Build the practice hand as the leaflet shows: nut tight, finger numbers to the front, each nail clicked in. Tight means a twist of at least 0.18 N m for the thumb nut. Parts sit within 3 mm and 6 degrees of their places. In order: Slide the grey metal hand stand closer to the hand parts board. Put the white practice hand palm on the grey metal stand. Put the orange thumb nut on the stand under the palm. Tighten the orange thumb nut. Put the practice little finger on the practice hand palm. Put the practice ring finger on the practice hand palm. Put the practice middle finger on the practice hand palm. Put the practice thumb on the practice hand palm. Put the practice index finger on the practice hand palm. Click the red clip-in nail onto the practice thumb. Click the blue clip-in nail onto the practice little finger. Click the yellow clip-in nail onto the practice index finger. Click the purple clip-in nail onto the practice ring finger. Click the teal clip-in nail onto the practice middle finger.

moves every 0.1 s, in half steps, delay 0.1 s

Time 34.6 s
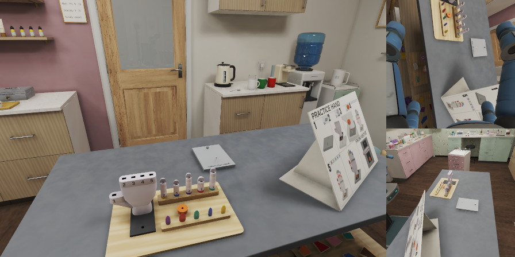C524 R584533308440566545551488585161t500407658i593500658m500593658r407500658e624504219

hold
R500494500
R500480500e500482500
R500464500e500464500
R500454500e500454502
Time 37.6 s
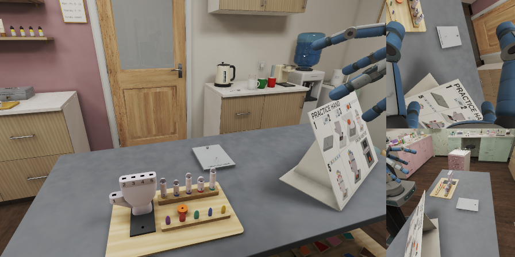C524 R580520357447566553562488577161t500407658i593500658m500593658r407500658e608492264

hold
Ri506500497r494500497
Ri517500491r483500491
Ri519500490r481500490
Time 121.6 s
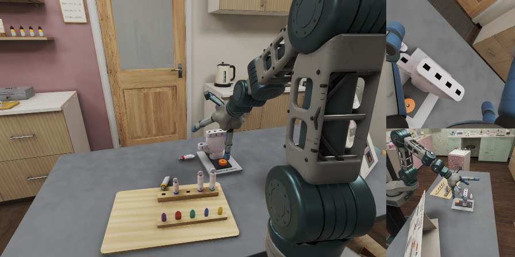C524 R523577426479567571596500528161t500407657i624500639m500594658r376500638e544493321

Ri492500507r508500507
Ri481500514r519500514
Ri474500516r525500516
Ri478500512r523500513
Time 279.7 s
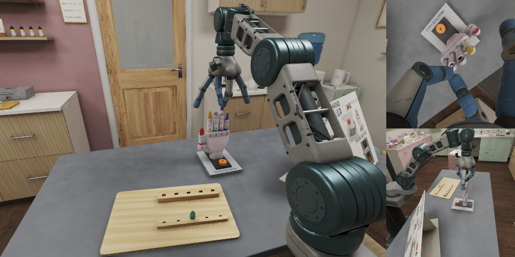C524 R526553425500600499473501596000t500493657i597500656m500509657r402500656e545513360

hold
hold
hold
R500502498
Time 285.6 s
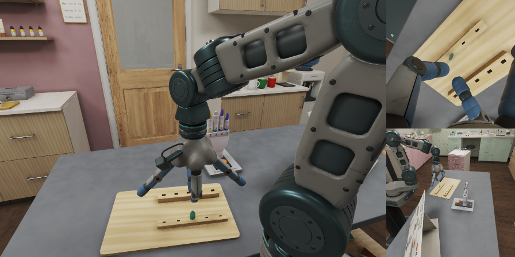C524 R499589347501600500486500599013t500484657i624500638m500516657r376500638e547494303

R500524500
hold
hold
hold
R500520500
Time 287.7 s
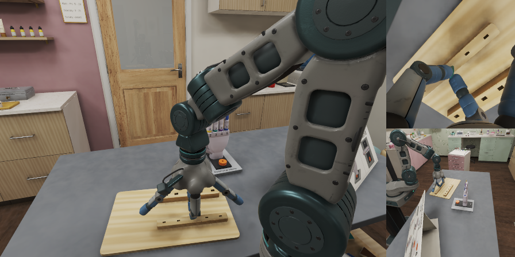C524 R499603347500600500487500599000t500491657i623500639m500510657r376500639e541493309

Rt500512493i493500506r507500506
Ri493500505r507500505
Ri493500505r507500505
Ri493500505r507500505
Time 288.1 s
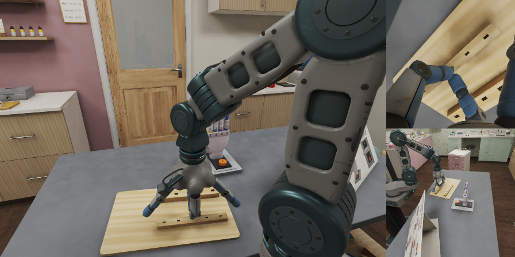C524 R499603347500600500487500599000t500492656i615500646m500509656r385500646e541493309

Ri493500505r507500505
Ri493500504r507500504
R500496500i497500502r504500502
R500490500
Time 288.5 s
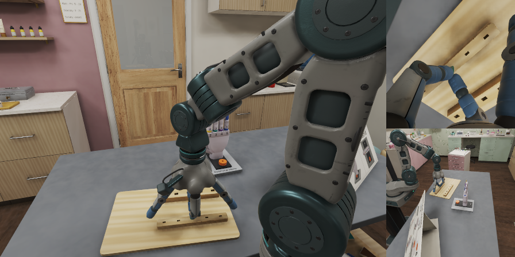C524 R499603347500600500487500599000t500492656i606500652m500509656r393500652e541493309

R500482500i498500501r504500502
R500476500i499500500r505500503
R500468500
R500458502500498500500i498500501r503500501
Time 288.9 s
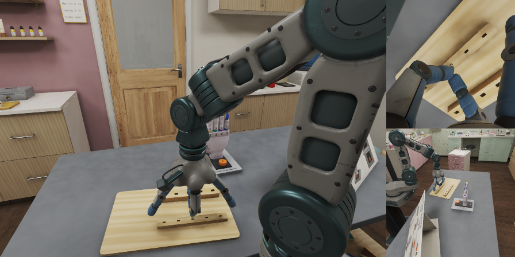C524 R499599347500600500487500599000t500492656i604500653m500509656r398500654e542493307

R503446505i496500502r501500500
R504432509500498500500
R506420519500496500500i497500502r502500501
R511410533i497500501
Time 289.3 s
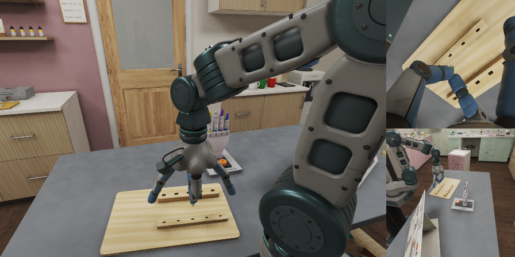C524 R499588348500600500486500599000t500492656i601500654m500509656r401500655e547494303

R514410548500496500500
R518416562500496498500
R521426573498496498500
R523436583498496498500
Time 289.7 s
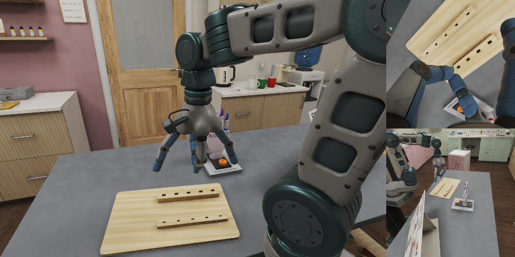C524 R502570357499600501483499598000t500492656i598500655m500509656r402500656e550494304

R526448591500496500500
R529458594500496500500
R530466598500496500500
R529472602502496500500
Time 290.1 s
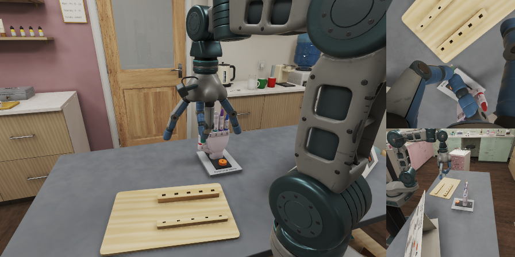C524 R507558375500600500480500598000t500492656i598500655m500509656r403500656e547493315

R529478604502496500500
R529482604502496500500
R531488604500496500500
R529494602
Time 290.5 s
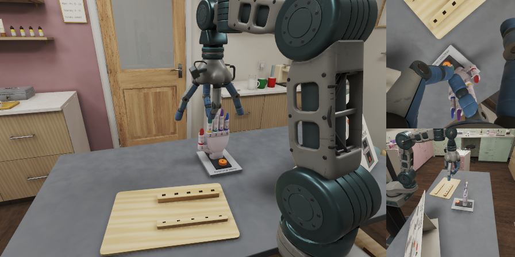C524 R513552396500600500477500597000t500492656i598500655m500509656r403500656e544497332

R528498596
R526500587502498500500
R522500569
R517502554502498500500
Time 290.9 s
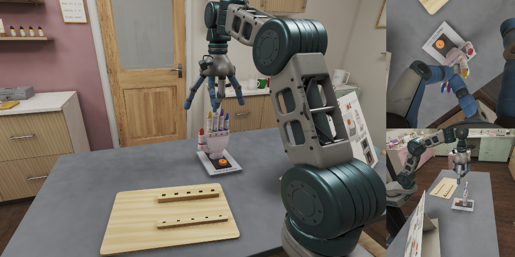C524 R519551416500600499475501597000t500492656i598500655m500509656r403500656e542506351

R509502537
hold
R501502504
hold
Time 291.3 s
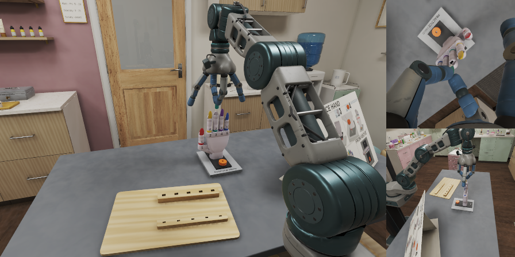C524 R521551424500600500474500596000t500492656i598500655m500509656r403500656e541514360

hold
R500502502
R500502502
R499506504
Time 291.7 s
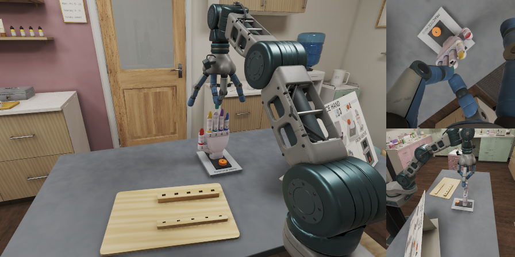C524 R521551423500600500474500597000t500492656i598500655m500509656r403500656e541513360

R499510504
R500512500
R500510498
R500510500
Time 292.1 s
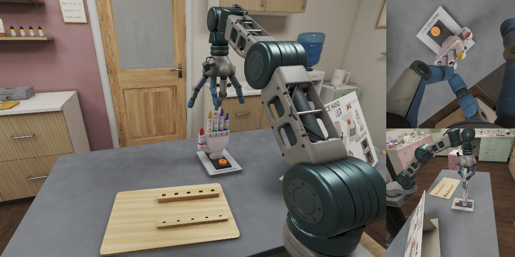C524 R521553424500600500474500597000t500492656i598500655m500509656r403500656e542513360

R500510502
R500508502
R500506500
R500506500
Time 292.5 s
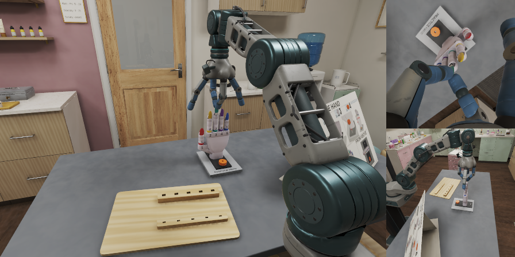C524 R521555424500600500474500597000t500492656i598500655m500509656r403500656e542512359

R500506500
R500508500
R500506500
hold
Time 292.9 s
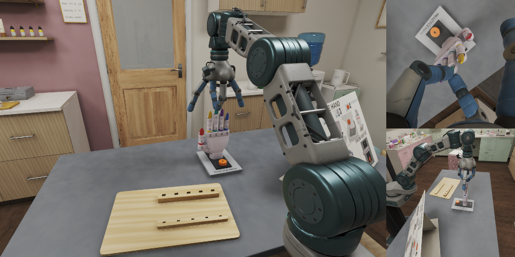C524 R521557424500600500474500597000t500492656i598500655m500509656r403500656e542512358

hold
hold
R500502500
R500506500
R500508500
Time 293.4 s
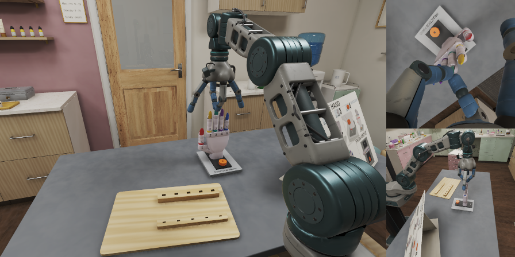C524 R521557424500600500474500597000t500492656i598500655m500508656r403500656e542511358

R500510500
R500514500
R500518502
hold
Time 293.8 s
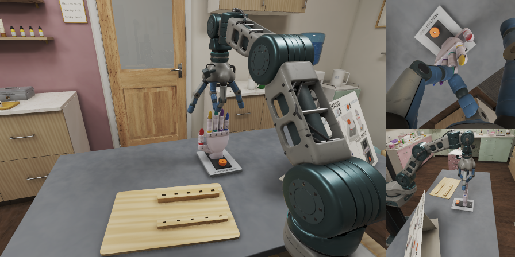C524 R521558424500600501474499597000t500492656i598500655m500508656r403500656e542511357

R500516502498500500500
hold
hold
hold
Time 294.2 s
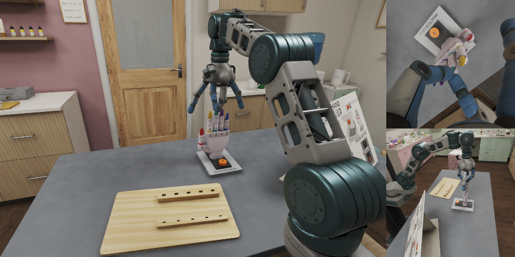C524 R521558424499600501474499596000t500492656i598500655m500508656r403500656e543510357

R498508502t500507496i499500500m500488493
R498502502t500501499i499500500m500498499
R500500502t500498500i501500500m500502500
R500500502t500497500i501500500m500504500
R500494502t500497500
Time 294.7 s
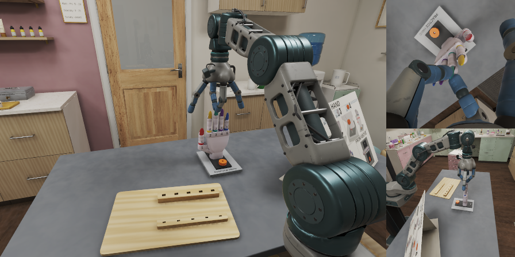C524 R521558424500600500474500597000t500490656i598500655m500510656r403500656e542511357

R500484500t500499500m500500499
R501470496t500490501i509500495m500510501r490500495
R504458489t500477501i515500491m500523501r485500491
R508454470t500474500i515500491m500530501r482500488
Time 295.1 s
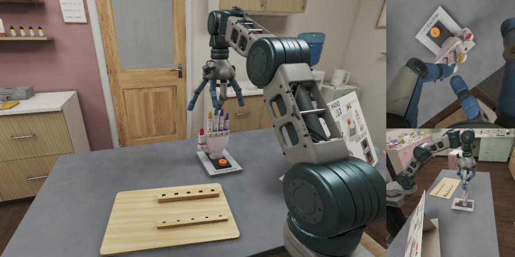C524 R521554424500600500474500597009t500486657i600500654m500514656r401500655e542512358

R514456448t500478500i513500491r486500490
R521468422i511500492m500513500r489500492
R525484409i509500493r493500494
R523494414i506500495r495500496
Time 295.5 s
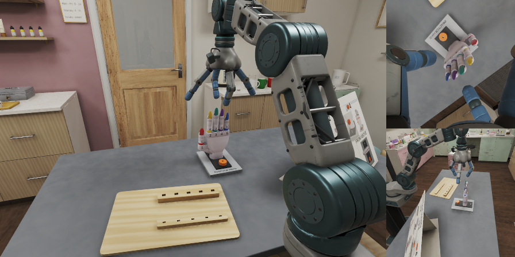C524 R524546414500600500474499597066t500457657i618500643m500542657r381500643e545504348

R520496427r497500497
R515498444
R512498459
R505500476
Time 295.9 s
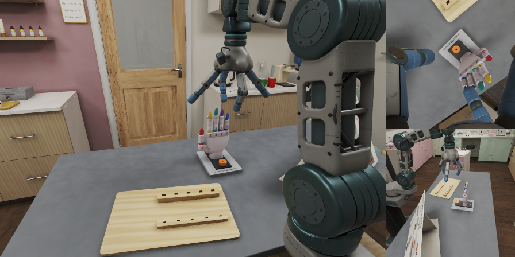C524 R528545398499600501474499597069t500456657i623500639m500544657r376500638e551496331

R502500491
hold
hold
hold
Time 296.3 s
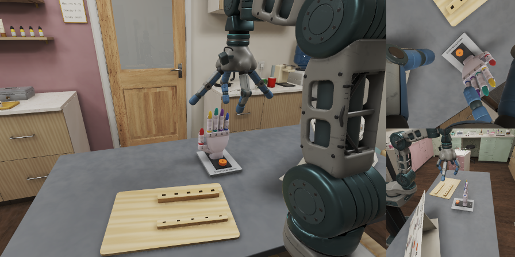C524 R529545395500600500474500597069t500456657i624500639m500544657r376500638e552495328

hold
hold
hold
hold
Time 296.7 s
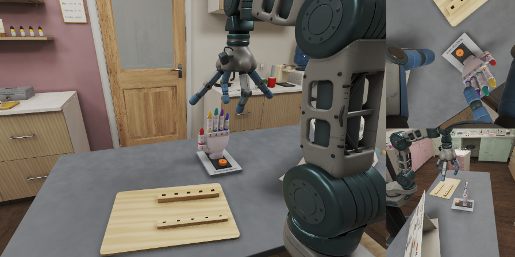C524 R529545395500600500474500597069t500456657i624500639m500544657r376500638e552495328

hold
hold
hold
hold
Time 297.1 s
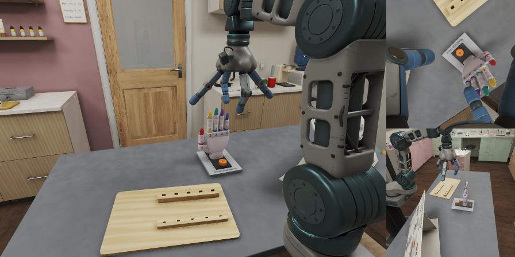C524 R529545395500600500474500597069t500456657i624500639m500544657r376500638e552495328

done
